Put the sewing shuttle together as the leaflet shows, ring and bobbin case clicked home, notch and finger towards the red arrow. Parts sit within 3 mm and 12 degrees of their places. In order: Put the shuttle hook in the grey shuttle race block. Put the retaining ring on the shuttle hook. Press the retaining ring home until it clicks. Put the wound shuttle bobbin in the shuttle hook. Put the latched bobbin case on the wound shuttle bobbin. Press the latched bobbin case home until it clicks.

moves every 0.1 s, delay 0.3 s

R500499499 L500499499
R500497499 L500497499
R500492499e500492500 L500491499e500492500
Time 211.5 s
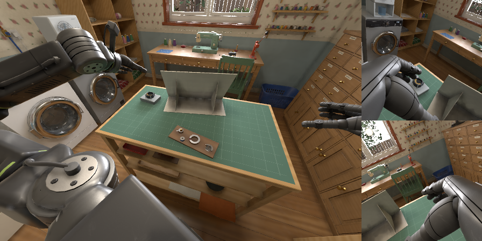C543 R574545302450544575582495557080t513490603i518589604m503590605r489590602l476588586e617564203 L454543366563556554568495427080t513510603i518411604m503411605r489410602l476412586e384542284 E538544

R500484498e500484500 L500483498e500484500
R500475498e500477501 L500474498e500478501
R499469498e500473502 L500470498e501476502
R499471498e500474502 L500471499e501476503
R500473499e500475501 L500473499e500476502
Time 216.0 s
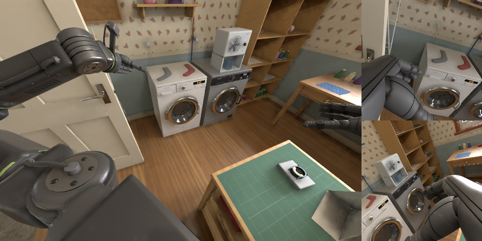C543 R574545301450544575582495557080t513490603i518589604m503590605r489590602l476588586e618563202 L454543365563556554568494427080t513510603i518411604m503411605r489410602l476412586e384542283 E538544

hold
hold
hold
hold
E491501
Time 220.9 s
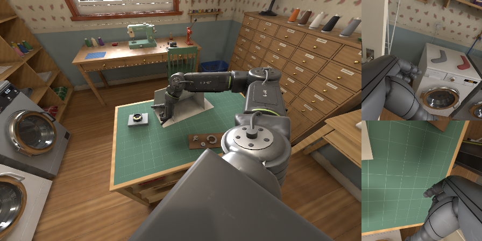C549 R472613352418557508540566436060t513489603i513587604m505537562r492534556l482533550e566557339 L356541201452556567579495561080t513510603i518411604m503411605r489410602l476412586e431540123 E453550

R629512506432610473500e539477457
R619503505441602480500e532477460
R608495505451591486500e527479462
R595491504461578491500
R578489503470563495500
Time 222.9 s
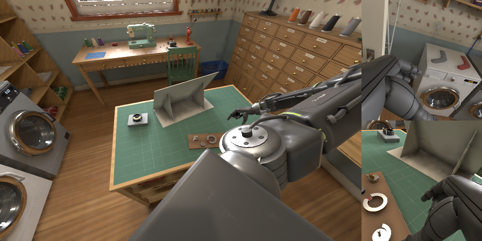C549 R570630356468590472434500575044t513499604i513576606m505537562r492534556l482533550e596537304 L356541201452556567579495561080t513510603i518411604m503411605r489410602l476412586e430540123 E453550

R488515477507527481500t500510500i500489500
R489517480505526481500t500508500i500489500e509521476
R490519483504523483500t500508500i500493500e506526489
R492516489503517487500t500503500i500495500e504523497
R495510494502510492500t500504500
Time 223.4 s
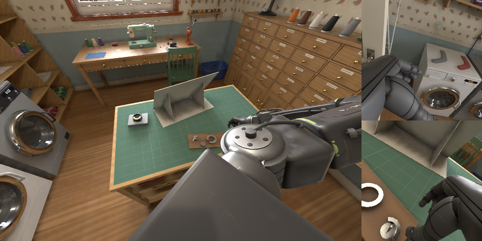C549 R566636348484599494467500594021t513516605i513563606m505537562r492534556l482533550e601535288 L356541201452556567579495561080t513510603i518411604m503411605r489410602l476412586e430540123 E453550

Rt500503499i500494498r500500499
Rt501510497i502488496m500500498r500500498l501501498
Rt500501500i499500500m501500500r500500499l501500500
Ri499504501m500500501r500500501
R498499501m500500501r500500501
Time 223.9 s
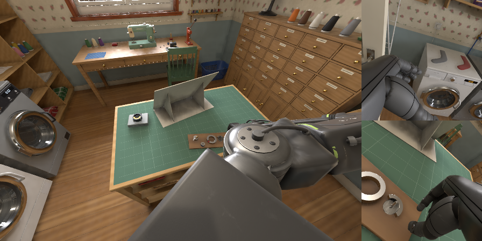C549 R564641344500600500488500599009t513523605i513554605m505537562r492534556l482533550e603543285 L356540201452556567579495561080t513510603i518411604m503411605r489410602l476412586e430540123 E453550

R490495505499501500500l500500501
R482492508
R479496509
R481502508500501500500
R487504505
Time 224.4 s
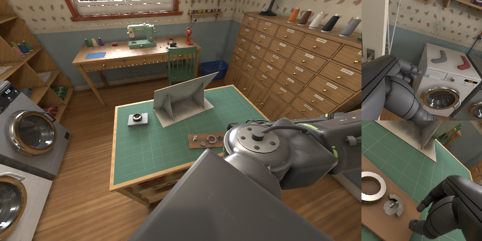C549 R563641344500600500489500599008t513525604i513554605m505537562r492534556l482533550e603543286 L356540201452556567579495561080t513510603i518411604m503411605r489410602l476412586e430540124 E453550

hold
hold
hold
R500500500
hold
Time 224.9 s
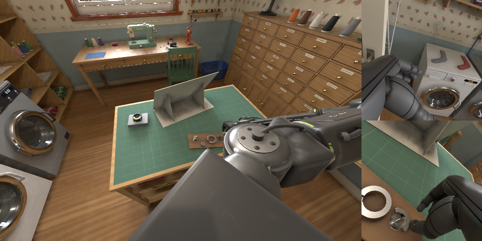C549 R557641346500600500490501600008t513525604i513554605m505537562r492534556l482533550e602544291 L356540201452556567579495561080t513510603i518411604m503411605r489410602l476412586e430540123 E453550

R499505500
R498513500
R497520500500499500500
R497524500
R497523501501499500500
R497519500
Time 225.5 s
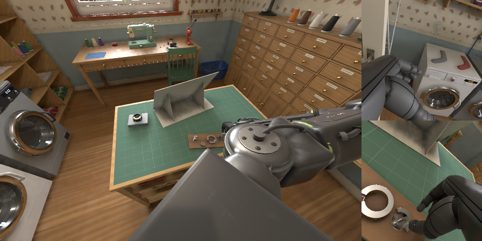C549 R556643346500600500490500599008t513525604i513554605m505537562r492534556l482533550e602546292 L356540201452556567579495561080t513510603i518411604m503411605r489410602l476412586e430540123 E453550

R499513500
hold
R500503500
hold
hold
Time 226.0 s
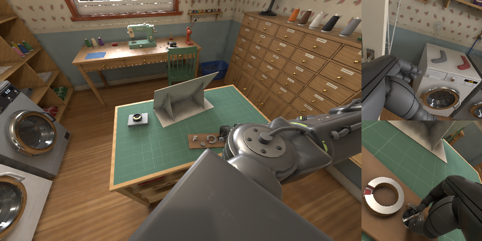C549 R555651346500600500489500599008t513525604i513554605m505537562r492534556l482533550e602553294 L356540201452556567579495561080t513510603i518411604m503411605r489410602l476412586e430540123 E453550

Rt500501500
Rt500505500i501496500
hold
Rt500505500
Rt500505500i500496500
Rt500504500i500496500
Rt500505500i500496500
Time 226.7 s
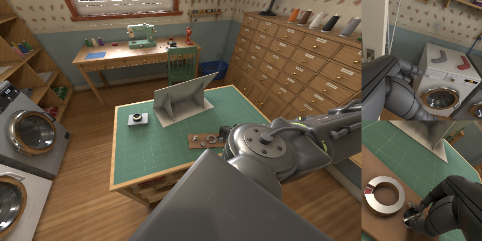C549 R555651346500600501489499599003t513528605i513552605m505537562r492534556l482533550e601553295 L356540201452556567579495561080t513510603i518411604m503411605r489410602l476412586e430540123 E453550

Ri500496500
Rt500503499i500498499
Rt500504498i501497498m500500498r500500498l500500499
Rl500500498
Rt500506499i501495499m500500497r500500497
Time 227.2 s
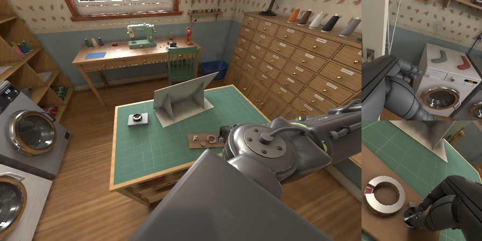C549 R555651346500600500489500599000t513532605i513548606m505537562r492534556l482533550e601553295 L356540201452556567579495561080t513510603i518411604m503411605r489410602l476412586e430540123 E453550

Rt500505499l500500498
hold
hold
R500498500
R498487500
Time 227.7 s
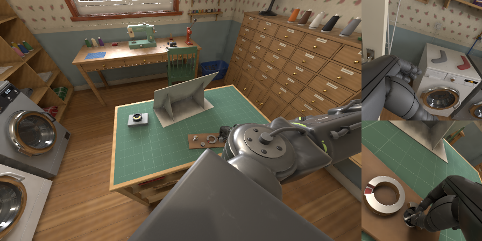C549 R555652346500600500489500599000t513533605i514547606m505537559r492534553l482533548e601553295 L356540201452556567579495561080t513510603i518411604m503411605r489410602l476412586e430540123 E453550

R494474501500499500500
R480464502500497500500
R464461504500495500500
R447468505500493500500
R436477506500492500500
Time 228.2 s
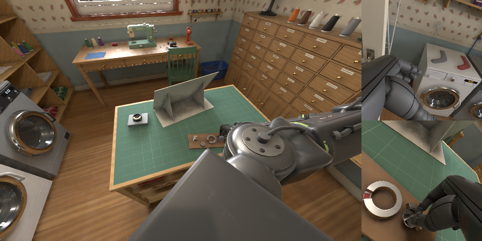C549 R554647347500600500489500599000t513533605i514547606m505537559r492534552l482533547e602551294 L356540201452556567579495561080t513510603i518411604m503411605r489410602l476412586e430540123 E453550

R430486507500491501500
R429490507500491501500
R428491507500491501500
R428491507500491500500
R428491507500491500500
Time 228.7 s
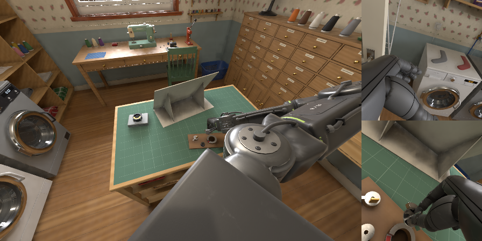C549 R532636349500600500479500598000t513533605i514547606m505537559r492534552l482533547e597548305 L356540201452556567579495561080t513510603i518411604m503411605r489410602l476412586e430540123 E453550

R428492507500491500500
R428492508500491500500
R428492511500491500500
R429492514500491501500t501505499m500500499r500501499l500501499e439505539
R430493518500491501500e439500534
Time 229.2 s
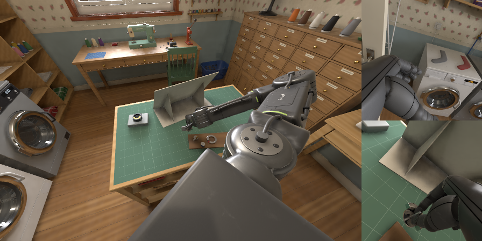C549 R504633351500600500467500594000t513533605i514547606m505537559r492534552l482533547e582554327 L356541201452556567579495561080t513510603i518411604m503411605r489410602l476412586e430540123 E453550

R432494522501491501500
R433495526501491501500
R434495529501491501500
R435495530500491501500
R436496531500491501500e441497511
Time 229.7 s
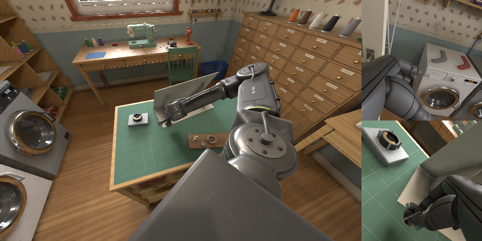C549 R476631358500600500456500590000t513533605i514548606m505537558r492535551l482534546e558556343 L356541201452557567579495561080t513510603i518411604m503411605r489410602l476412586e430540123 E453550

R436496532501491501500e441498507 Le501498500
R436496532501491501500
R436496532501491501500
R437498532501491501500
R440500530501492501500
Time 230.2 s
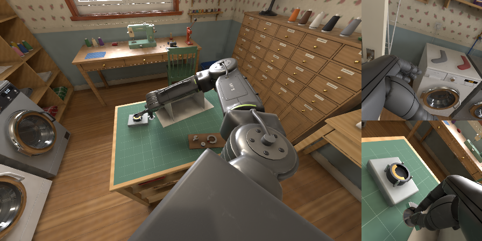C549 R449630370500600499445501584000t513533605i514548606m505537558r492535551l482534546e535556349 L356541201452557567579495561080t513510603i518411604m503411605r489410602l476412586e431540123 E453550

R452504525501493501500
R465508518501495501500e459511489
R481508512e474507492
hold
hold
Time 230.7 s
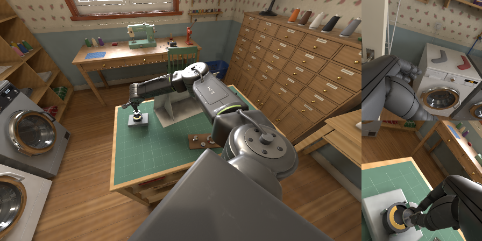C549 R426631381501600499436501577000t513533605i514548606m505537558r492535551l482534546e511558347 L356541201452557567579495561080t513510603i518411604m503411605r489410602l476412586e431540123 E453550

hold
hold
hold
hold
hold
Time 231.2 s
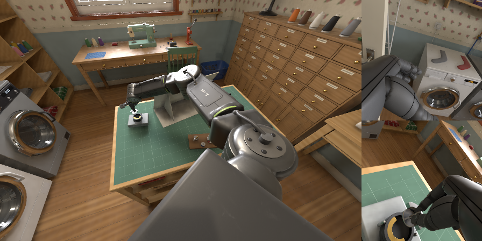C549 R422632383500600500435500576000t513533605i514548606m505537558r492535551l482534546e504560345 L356541201452556567579495561080t513510603i518411604m503411605r489410602l476412586e431540123 E453550

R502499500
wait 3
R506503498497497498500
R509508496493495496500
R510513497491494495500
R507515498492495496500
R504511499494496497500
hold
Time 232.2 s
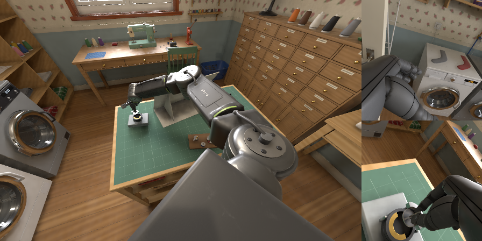C549 R424634383502600496432505573000t513533605i514548606m505537558r492535551l482534546e505560345 L356541201452556567579494561080t513510603i518411604m503411605r489410602l476412586e431540123 E453550

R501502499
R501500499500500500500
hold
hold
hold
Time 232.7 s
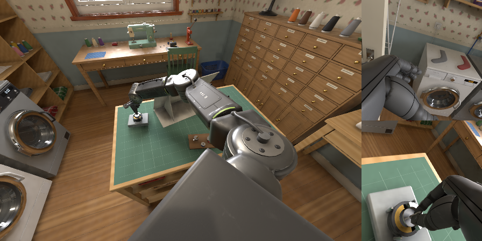C549 R425637382506599489430512570000t513533605i514548606m505537558r492535551l482534546e504563344 L356541201452556567579494561080t513510603i518411604m503411605r489410602l476412586e431540123 E453550

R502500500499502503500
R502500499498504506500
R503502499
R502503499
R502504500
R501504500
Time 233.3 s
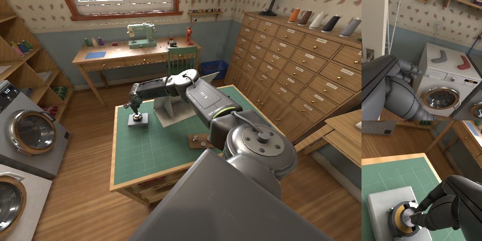C549 R425638382504599489431511571000t513533605i514548606m505537558r492535551l482534546e505563344 L356541201452556567579494561080t513510603i518411604m503411605r489410602l476412586e431540123 E453550

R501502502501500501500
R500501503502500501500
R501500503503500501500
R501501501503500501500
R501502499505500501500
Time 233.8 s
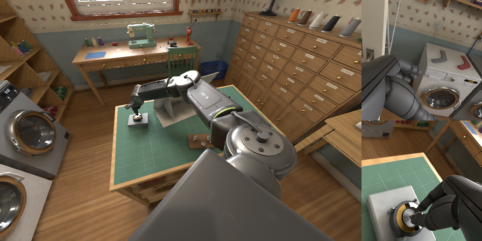C549 R425639382501599488432509572000t513533605i514548606m505537558r492535551l482534546e505565344 L356541201452556567579494561080t513510603i518411604m503411605r489410602l476412586e431540123 E453550

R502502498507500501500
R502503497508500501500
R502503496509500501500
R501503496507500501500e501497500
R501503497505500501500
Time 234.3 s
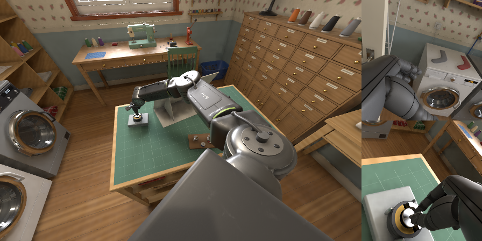C549 R425640383499600493431504573000t513533605i514547606m505537558r492535551l482534546e506565344 L356541201452556567579494561080t513510603i518411604m503411605r489410602l476412586e431540123 E453550

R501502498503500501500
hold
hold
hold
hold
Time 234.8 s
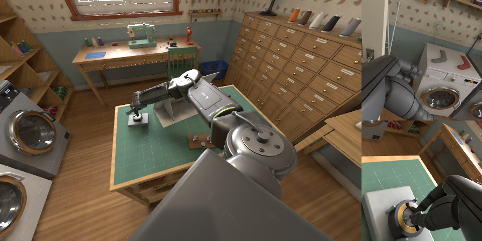C549 R425642382498600502432497573000t513533605i514547606m505537558r492535551l482534546e506564345 L356541201452556567579494561080t513510603i518411604m503411605r489410602l476412586e431540123 E453550

Rt501504499i500496499
Rt500501500i500499500
Rt500499500i500501500
Rt500499500
Rt500498500i500502500
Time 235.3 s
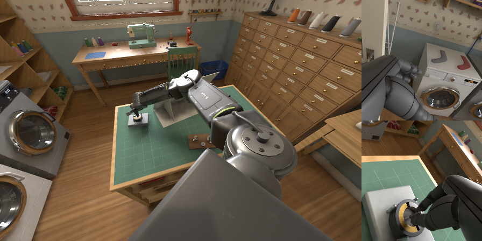C549 R425642382498600503431497573000t513533605i513548606m505537558r492535551l482534546e507564345 L356541201452556567579494561080t513510603i518411604m503411605r489410602l476412586e431540123 E453550

Rt500497500i500503500
Rt500493500i499506500m500500501r500500501l500500501
Rt500492499i499506499m500500502r500500502
Rt499494499i499504499m500500503r500499502l501499502
Ri500501500m500500502r500499502l501499502
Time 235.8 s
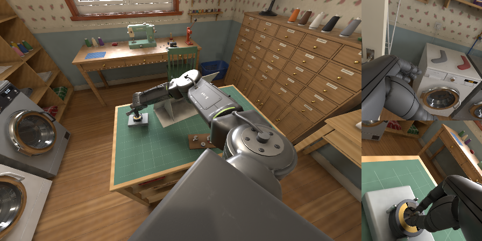C549 R425642382498600503431496573001t513530605i514550606m505537558r492535551l482534546e507564345 L356541201452556567579494561080t513510603i518411604m503411605r489410602l476412586e431540123 E453550

Rt500499500m500500502r500500502
Rr500500502l500500502
Rt500501500
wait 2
R509485495500496500500t500495500i499505500
R518472490500491500500t500489500i499511500
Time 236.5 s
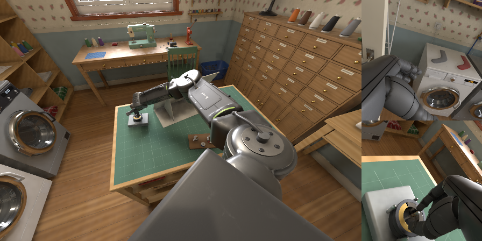C549 R425642382498600503431497573009t513524605i513554606m505537562r492534555l482533550e507564345 L356541201452556567579494561080t513510603i518411604m503411605r489410602l476412586e431540123 E453550

R536466480500482500500t500484500i500515500
R552468471500473500500t500482500i500518500
R565473464499466499500t500482500i500518500e578473506
R570477461499463499500t500486500i500514500e579475500
R571480459498462499500e577478492 Le498500501
R571482458498462499500e576486485 Le498501501
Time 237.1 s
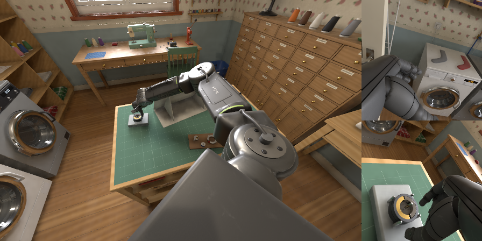C549 R434633377498600503421496561030t512510605i513569606m505537562r492534556l482533550e520558348 L356541201452556567579494561080t513510603i518411604m503411605r489410602l476412586e432540123 E453550

R572483458498462499500e575496478
R573486460498462500500e573504474
R575492464498462500500e567508469
R577499469498462500500
R578507475499462499500
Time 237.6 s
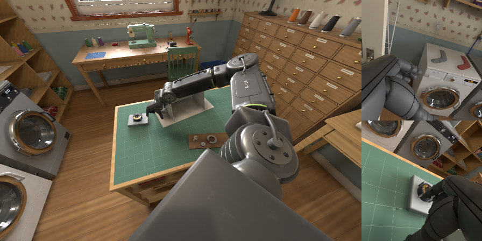C549 R461625363498600502401498515052t512496605i513583606m505537562r492534556l482533550e551551346 L356541201452556567579494561080t513510603i518411604m503411605r489410602l476412586e431539123 E453550

R579513481499461499500
R580518485499461499500
R580521488499461499500
R580523489499462499500e520506480
R580524490499462499500e517503483
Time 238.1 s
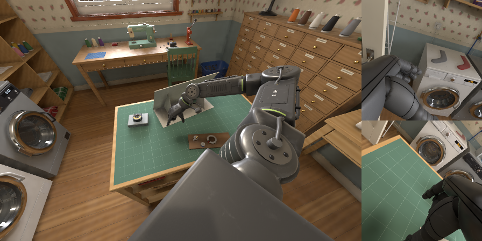C549 R491626352499600501406499465051t512496605i513583606m505537562r492534556l482533550e575554333 L356541201452556567579495561080t513510603i518411604m503411605r489410602l476412586e431539123 E453550

R578525490499463499500e512499489
R574525491499465499500
R560525492499470499500
R545524494499477499500
R527517496500486499500
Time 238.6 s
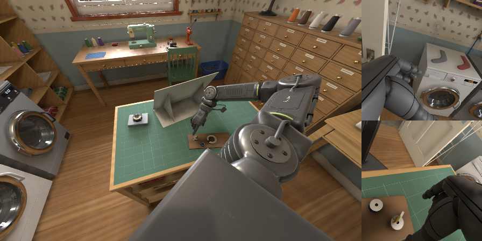C549 R522635348499600501436500423051t512496605i513583606m505537562r492534556l482533550e584556325 L356541201452556567579495561080t513510603i518411604m503411605r489410602l476412586e431539123 E453550

R514510497
R505503499500497499500
R502501499
hold
hold
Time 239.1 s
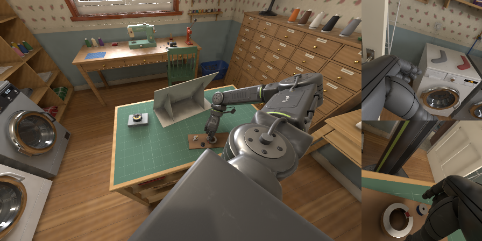C549 R540643346499600500461500408051t512496605i513583606m505537562r492534556l482533550e584555324 L356541201452556567579495561080t513510603i518411604m503411605r489410602l476412586e430539123 E453550

R502508499
R503516499
R504522498501499499500
R504524499
R503522499
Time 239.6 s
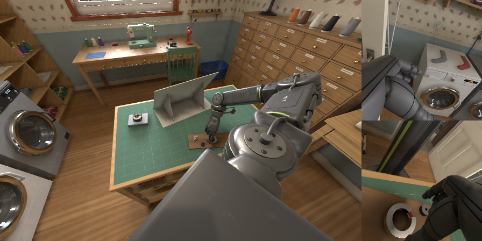C549 R540644346500600500462499407051t512496605i513583606m505537562r492534556l482533550e584555325 L356541201452556567579495561080t513510603i518411604m503411605r489410602l476412586e430539123 E453550

R503517499
R502511499
R501505499
hold
hold
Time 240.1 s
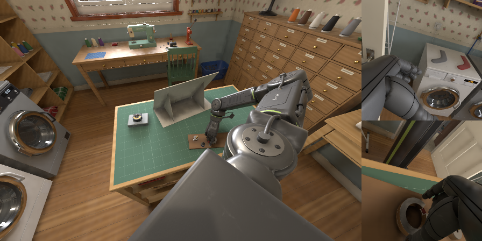C549 R542653345501600500463500407051t512496605i513583606m505537562r492534556l482533550e580556329 L356541201452556567579495561080t513510603i518411604m503411605r489410602l476412586e431539123 E453550

hold
hold
hold
R499500499
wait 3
R500499499
hold
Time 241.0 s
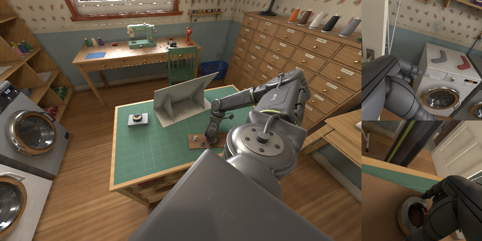C549 R541654345501600500463501407051t512496605i513583606m505537562r492534556l482533550e579556330 L356541201452556567579495561080t513510603i518411604m503411605r489410602l476412586e430539123 E453550

hold
Rt500504500i500497500
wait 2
Rt500503499i500497499
Rt500503500
Rt500504500i500496500
Rt500505500i500495500
Ri500494500
Rt500503500
